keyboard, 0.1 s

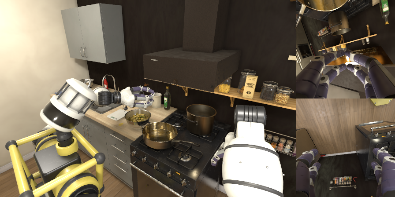R 413 612 566, 21 96 20, -69 0 73, 202, tips 29 -117 235, 29 117 235, -29 117 235, -29 -117 235. L 11 464 1131, 91 15 40, -35 -28 89, 0, tips 30 9 235, 29 -16 235, -29 -8 234, -29 18 234. Camera 903, -1 39 92, 100 2 0

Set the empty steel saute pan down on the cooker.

R> s1 L> z5 thumb 0 8 0 index 0 -6 0 middle 0 -9 -1 ring 0 3 1
